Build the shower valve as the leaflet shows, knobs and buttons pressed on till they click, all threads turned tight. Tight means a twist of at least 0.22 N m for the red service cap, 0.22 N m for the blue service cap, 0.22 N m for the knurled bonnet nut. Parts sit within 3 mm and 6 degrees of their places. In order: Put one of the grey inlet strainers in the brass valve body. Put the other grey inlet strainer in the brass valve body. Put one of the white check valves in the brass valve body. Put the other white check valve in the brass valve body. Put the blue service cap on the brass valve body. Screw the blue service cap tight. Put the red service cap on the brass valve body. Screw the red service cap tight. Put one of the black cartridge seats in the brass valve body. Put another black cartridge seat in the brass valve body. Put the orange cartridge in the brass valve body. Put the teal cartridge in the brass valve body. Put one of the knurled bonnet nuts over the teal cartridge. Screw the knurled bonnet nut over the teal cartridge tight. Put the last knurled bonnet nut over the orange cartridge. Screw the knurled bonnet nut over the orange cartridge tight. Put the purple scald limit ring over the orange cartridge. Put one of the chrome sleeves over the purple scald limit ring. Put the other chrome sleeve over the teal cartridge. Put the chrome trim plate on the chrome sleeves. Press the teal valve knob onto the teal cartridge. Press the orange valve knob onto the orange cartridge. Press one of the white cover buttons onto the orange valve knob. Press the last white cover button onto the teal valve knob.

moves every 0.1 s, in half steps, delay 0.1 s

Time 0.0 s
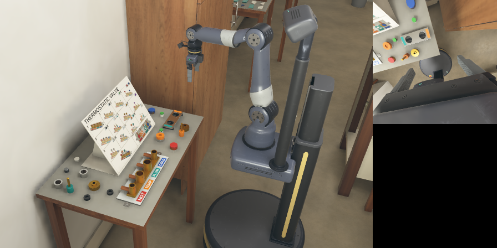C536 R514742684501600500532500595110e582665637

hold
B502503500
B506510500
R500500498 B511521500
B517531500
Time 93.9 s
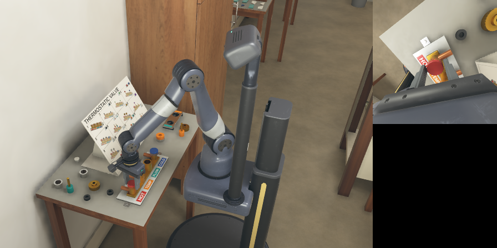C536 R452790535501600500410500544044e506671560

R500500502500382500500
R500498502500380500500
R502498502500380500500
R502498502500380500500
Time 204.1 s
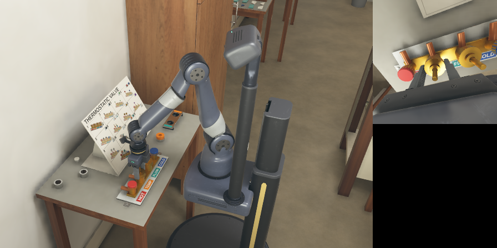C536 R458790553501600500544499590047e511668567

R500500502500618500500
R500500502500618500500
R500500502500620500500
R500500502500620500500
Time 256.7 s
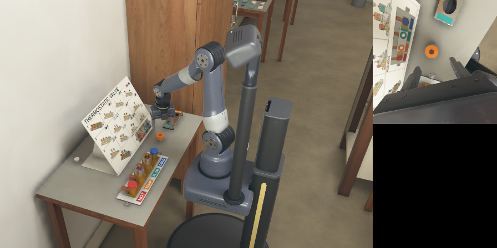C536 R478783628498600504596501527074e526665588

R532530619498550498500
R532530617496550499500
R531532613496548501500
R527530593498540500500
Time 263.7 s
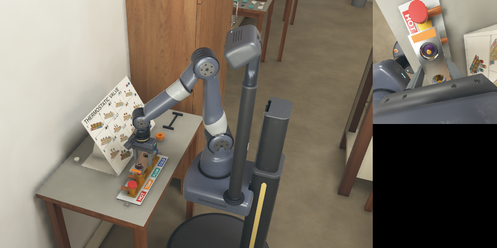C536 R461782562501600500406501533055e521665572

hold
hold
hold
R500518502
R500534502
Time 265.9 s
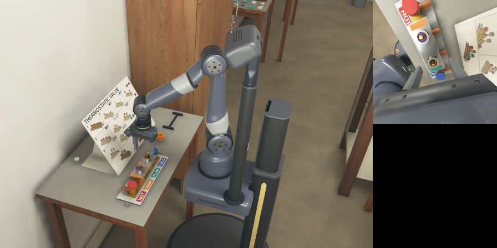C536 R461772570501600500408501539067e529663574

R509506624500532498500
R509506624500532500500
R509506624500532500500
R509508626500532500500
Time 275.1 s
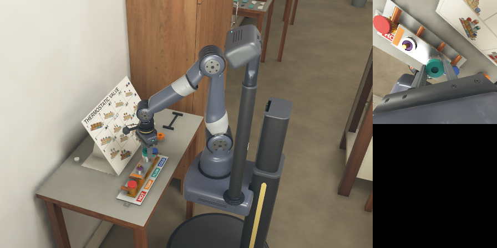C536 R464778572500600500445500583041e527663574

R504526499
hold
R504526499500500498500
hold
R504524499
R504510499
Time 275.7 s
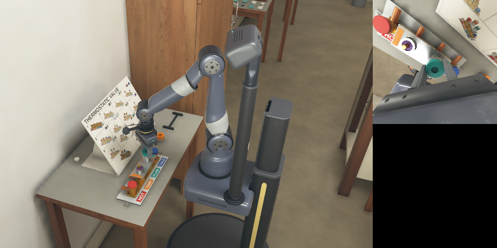C536 R464779572500600500445500583041e527664574

R504498499
R504494499
hold
hold
R504494499500500498520
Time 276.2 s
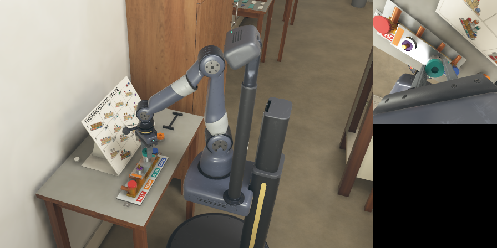C536 R464779572500600500445500583041e527664574

hold
hold
hold
hold
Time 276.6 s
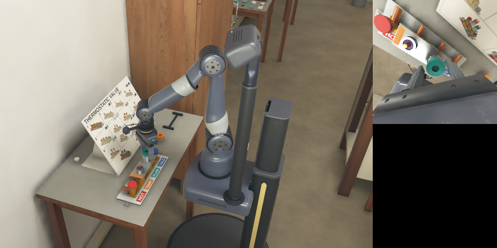C536 R464778571501600500445500583061e528663574

hold
R500486502
R501460504
R504450516500504500500
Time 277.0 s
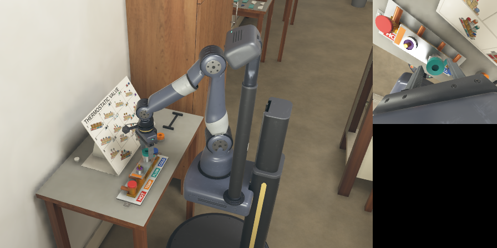C536 R464775571501600500445501583061e528663574

R511464537500512500500
R517488564500522500500
R522510592500532500500
R524526608500538500500
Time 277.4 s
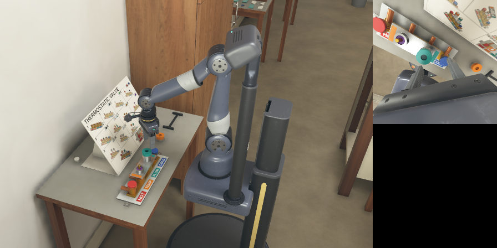C536 R466770582501600500455501589061e535663575

R526540616500542500500
R523550614500544500500
R521554612502544500500
R519556610502544500500
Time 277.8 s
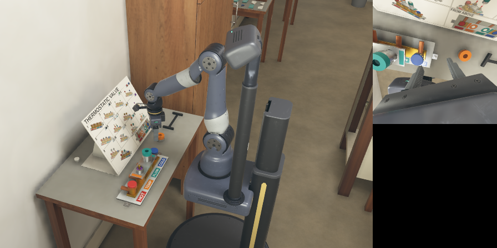C536 R471779606500600498486502599061e530663580

R519558608502544500500
R514554589502536500500
R510548563502526500500
R507534539502516500500
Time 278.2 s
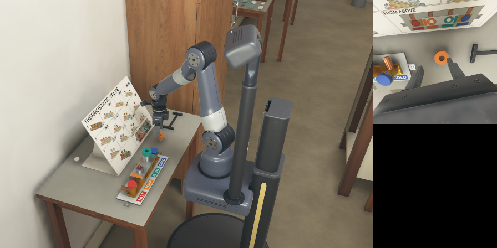C536 R474790627500600498515502599061e519667592

R504514516
R500502502502502500500
hold
hold
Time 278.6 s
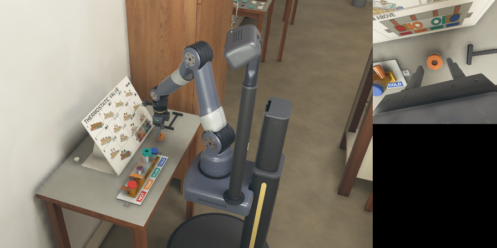C536 R474794630500600499520501598061e515669597

R500520500
R500540500
R500540500
R502526498
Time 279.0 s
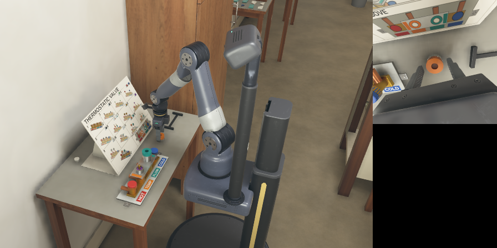C536 R474799630501600499520501598061e512671599

R502514498
hold
hold
hold
R500500502500500500471
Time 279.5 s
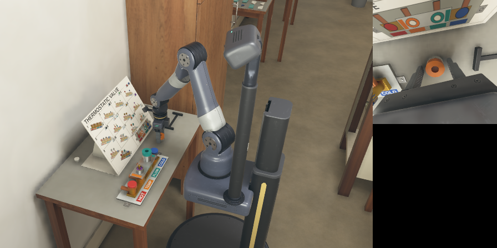C536 R474802630501600499520501598061e510672601

hold
hold
hold
hold
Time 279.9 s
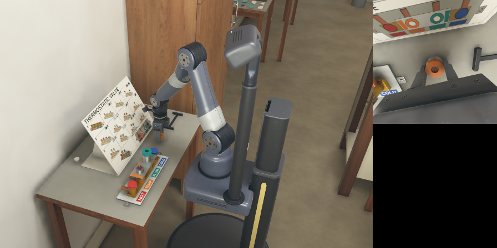C536 R474802630501600499520501598042e510672601

hold
R499484496500498500500
R498456488500496500500
R494434469500488500500
R486426437500478500500
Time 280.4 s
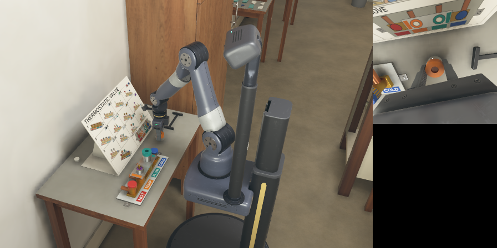C536 R474798629501600499519501598041e513670598

R478428414500472500500
R475432402500468500500
R474438399498464500500
R474438395498464500500
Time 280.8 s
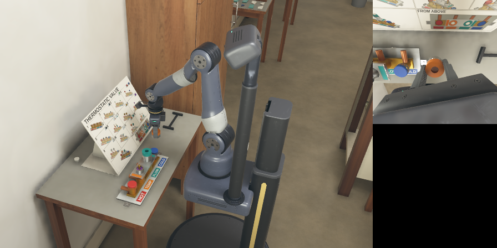C536 R470782612501600501499499600041e524665584

R474444395498464500500
R473450391498462498500
R473462387498462498500
R472478381498460500500
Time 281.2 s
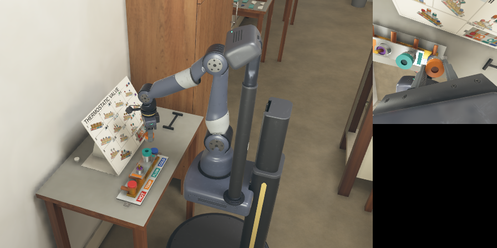C536 R464769588501600501471500596041e533663576

R474496380498460500500
R477514388498462500500
R483526405498468500500
R488530429498476500500
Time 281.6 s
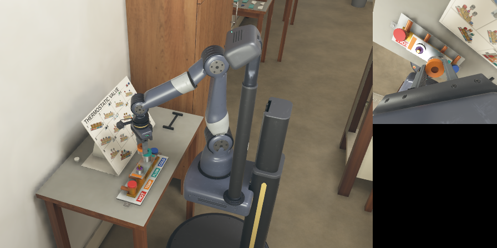C536 R459768563501600501444500583041e529663573

R493524461498486500500
R496512486498494500500
R500504498
hold
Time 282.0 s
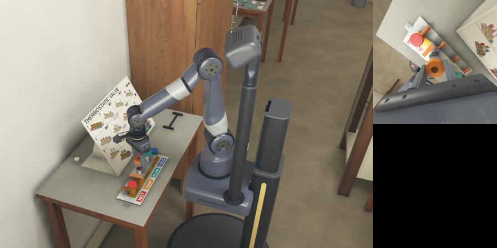C536 R458773553501600500434500575041e524664570

hold
R500504502
R500508502
R500510502
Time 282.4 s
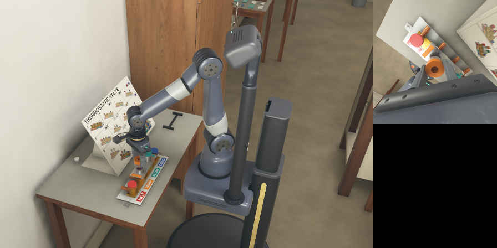C536 R458773553501600500434500575041e523664570

R500510502
R500508502
hold
hold
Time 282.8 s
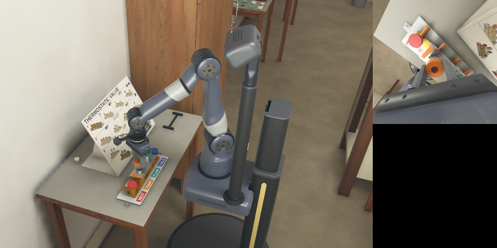C536 R457775553501600500434500575041e522665570

hold
R502510500
R502520500
R502522502
R502520502
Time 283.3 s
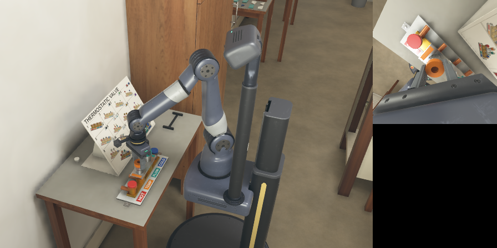C536 R457778553501600500434500575041e520665570

R502522502
R502528502
hold
hold
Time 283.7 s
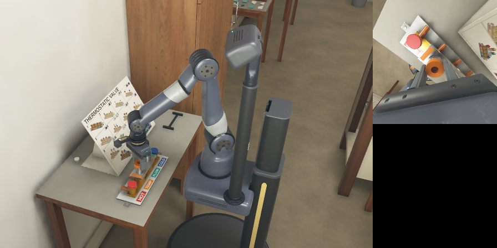C536 R457779553500600500434500576041e519665569

hold
R502510500
R502498500
R502494500
hold
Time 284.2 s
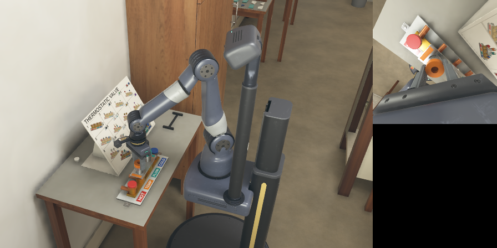C536 R457779553500600500434500576041e520665570

hold
R502494500500500498512
hold
hold
hold
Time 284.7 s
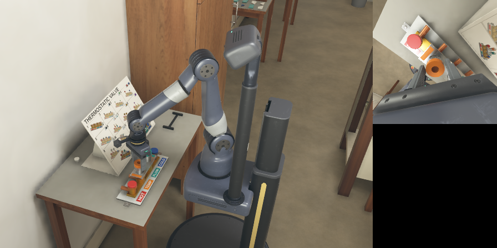C536 R457778553501600500435501576053e520665570

R502494502
R500470502500498500500
R494448503502496500500
R474456503503492496500
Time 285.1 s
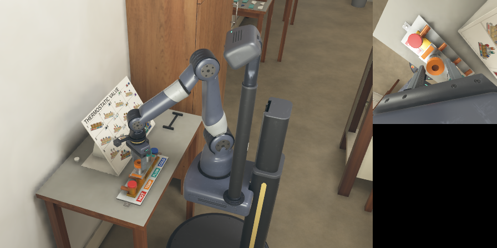C536 R457775553501600500434501575053e522665570

R448478503509484489500
R416502507514474482500
R392520508519466479500
R383536514521464479500
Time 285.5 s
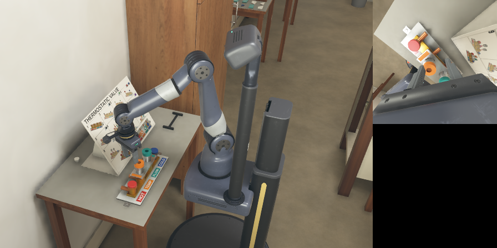C536 R446770553509599507425502567053e512668568

R381542516524462481500
R384544522526460482500
R384546526528460486500
R383548534529460490500
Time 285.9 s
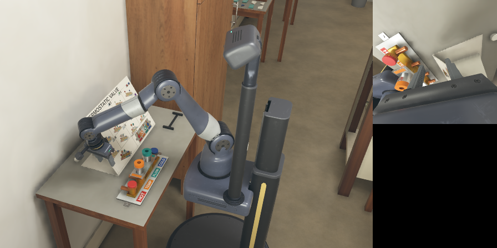C536 R420778556519594529410505543053e482685560

R383546542527458492500
R391544557524452497500
R403540574518448502500
R424532593511444507500
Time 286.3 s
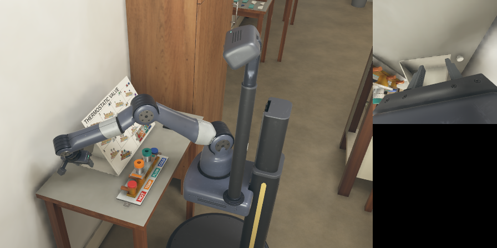C536 R397788563515586549402506518053e464708556

R447526598503444510500
R467520583499454508500
R483518555499468506500
R494510529499482504500
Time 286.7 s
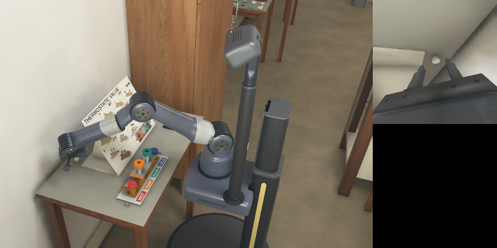C536 R381796584488583555403503476053e463708564

hold
hold
R502498500500500502500
hold
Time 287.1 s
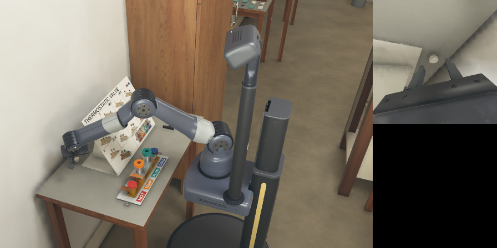C536 R380798587483583553405501468053e463706566

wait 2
R502498502
hold
R503496504
hold
R502498502
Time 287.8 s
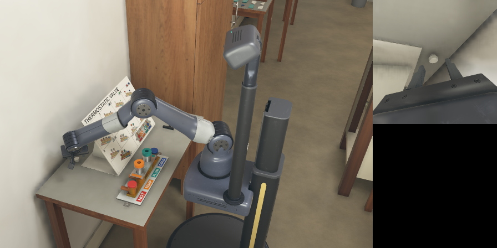C536 R380797587482583554405500468053e463706566

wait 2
R502516500500500500489
R502534502
R502526502
R502506502
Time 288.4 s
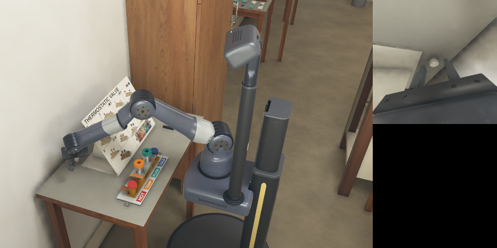C536 R380802587483583554405501468042e462708566

hold
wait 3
R502498502500500500472
hold
hold
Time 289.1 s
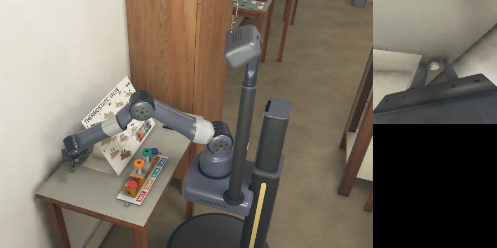C536 R380803587483583554405501468042e462709566

hold
hold
hold
R504484497
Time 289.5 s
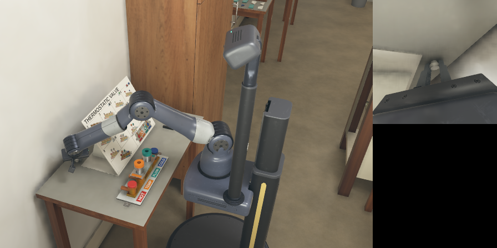C536 R380803588483583554405501468023e462709566

R507462491500504500500
R514458472502512500500
R527478444506524497500
R548494419508532497500
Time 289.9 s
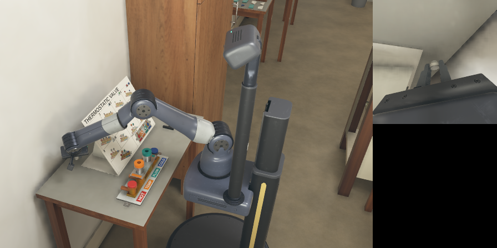C536 R381797585485582555404501472023e463707564

R572500408508538497500
R595496411504536499500
R610492421498530500500
R620488433494526503500
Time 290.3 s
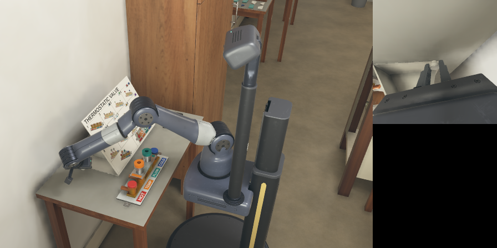C536 R396796566501579561400503497023e466707553

R620486446494522503500
R605494458494518503500
R581508469496512501500
R554526481496508501500
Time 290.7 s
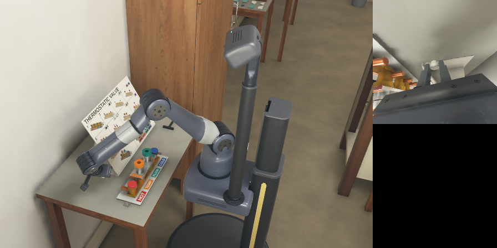C536 R420794553508581558401500514023e477694547

R525544493
R508542499
R500520502
R500502502
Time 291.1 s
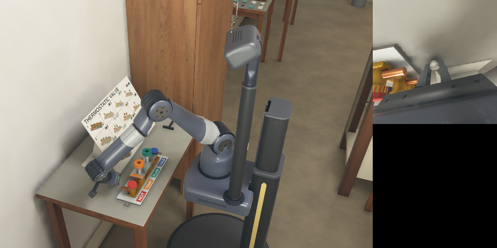C536 R428802551510582556402500517023e477695545

hold
hold
R502498502500500500520
hold
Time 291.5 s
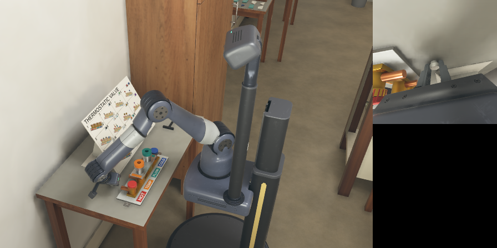C536 R427802551510582556401500517023e477695545

hold
hold
hold
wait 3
R502486500498502500500
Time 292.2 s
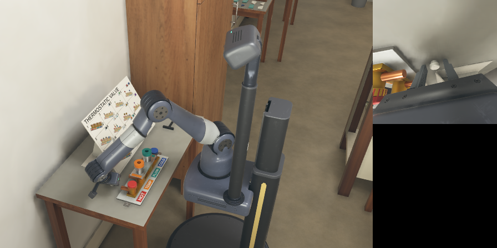C536 R427802551510582556401500517043e477695545

R500462502496502501500
R499454504490504503500
R499468504482508504500
R498486502474512505500
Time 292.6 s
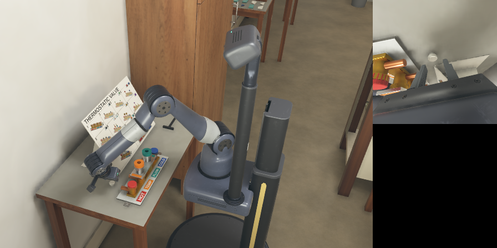C536 R427795551510585551402500520043e480691548

R500494502469516508500
R502498500465518511500
R502500498463518513500
R503500496463518513500
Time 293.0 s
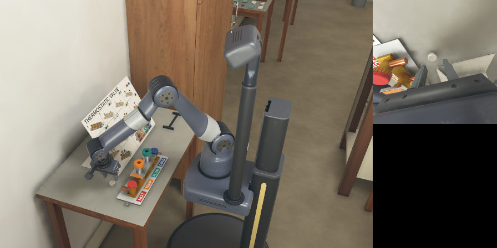C536 R427795551510595528405500532043e483686555

R503500496465516513500
R504504497471514512500
R504510497479512511500
R502510500487508506500
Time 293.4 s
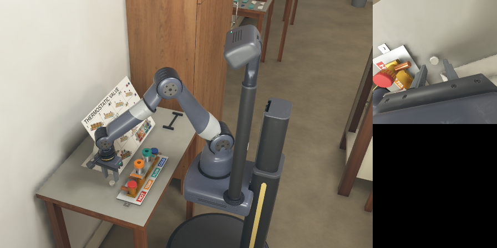C536 R427796550503600504410501543043e487681562

R502504500
hold
hold
hold
R500518502
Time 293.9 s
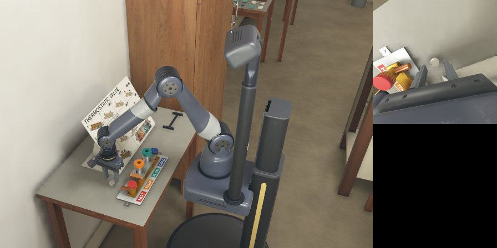C536 R427797550501600500411501545043e488680564

R500536500
R502528500
hold
hold
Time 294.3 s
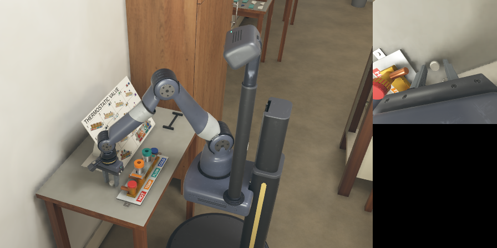C536 R427802549501600500410501545043e485683563

hold
R502498502500500500471
hold
hold
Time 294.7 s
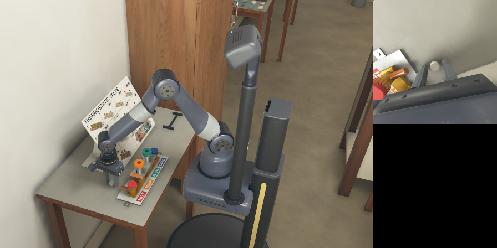C536 R427802549501600500410501545035e485683563

hold
hold
hold
R502492502
R506464501
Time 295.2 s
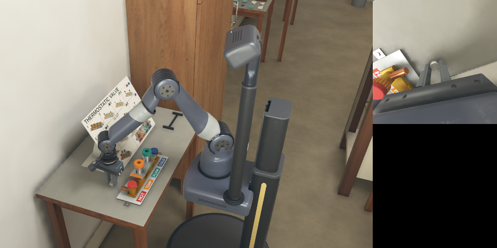C536 R427802549501600500410501545023e485683563

R512432502500504502500
R533408504500510502500
R551400505500516500500
R566400507498518500500
